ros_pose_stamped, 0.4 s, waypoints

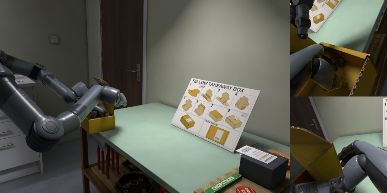R 611 -71 941, -1 81 -59, 99 8 9, 41, tips 18 13 123, 26 71 125, 6 71 124, -15 70 121. L 548 -41 819, -1 -1 -100, -82 57 1, 26, tips 17 -26 123, 25 -68 125, 6 -69 125, -15 -69 121. Base. Camera 55 -1101 1261, 58 78 -23, 80 -60 2
right_pose: {position: {x: 0.6108, y: -0.0710, z: 0.9412}, orientation: {x: -0.590, y: -0.667, z: -0.337, w: 0.306}}
right_gripper: {position: 0.0414}
right_thumb: {thumb_x: 0.0175, thumb_y: 0.0130, thumb_z: 0.1226}
right_index: {index_x: 0.0257, index_y: 0.0710, index_z: 0.1248}
right_middle: {middle_x: 0.0056, middle_y: 0.0709, middle_z: 0.1243}
right_ring: {ring_x: -0.0147, ring_y: 0.0705, ring_z: 0.1208}
left_pose: {position: {x: 0.5484, y: -0.0409, z: 0.8192}, orientation: {x: 0.462, y: -0.887, z: -0.001, w: 0.008}}
left_gripper: {position: 0.0259}
left_thumb: {thumb_x: 0.0170, thumb_y: -0.0261, thumb_z: 0.1233}
left_index: {index_x: 0.0254, index_y: -0.0681, index_z: 0.1249}
left_middle: {middle_x: 0.0056, middle_y: -0.0690, middle_z: 0.1247}
left_ring: {ring_x: -0.0145, ring_y: -0.0690, ring_z: 0.1215}
base: {forward: 0.0000, left: 0.0000, turn_left: 0.000}

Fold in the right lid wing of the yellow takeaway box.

right_pose: {position: {x: 0.5850, y: -0.1363, z: 0.9482}, orientation: {x: -0.591, y: -0.669, z: -0.328, w: 0.308}}
right_gripper: {position: 0.0324}
right_thumb: {thumb_x: 0.0168, thumb_y: 0.0214, thumb_z: 0.1236}
right_index: {index_x: 0.0261, index_y: 0.0710, index_z: 0.1240}
right_middle: {middle_x: 0.0056, middle_y: 0.0716, middle_z: 0.1244}
right_ring: {ring_x: -0.0150, ring_y: 0.0708, ring_z: 0.1208}
left_pose: {position: {x: 0.5403, y: -0.0058, z: 0.8278}, orientation: {x: 0.476, y: -0.878, z: -0.038, w: 0.025}}
left_gripper: {position: 0.0292}
left_thumb: {thumb_x: 0.0170, thumb_y: -0.0259, thumb_z: 0.1233}
left_index: {index_x: 0.0254, index_y: -0.0662, index_z: 0.1240}
left_middle: {middle_x: 0.0056, middle_y: -0.0770, middle_z: 0.1278}
left_ring: {ring_x: -0.0146, ring_y: -0.0689, ring_z: 0.1215}
base: {forward: -0.0001, left: 0.0000, turn_left: -0.002}
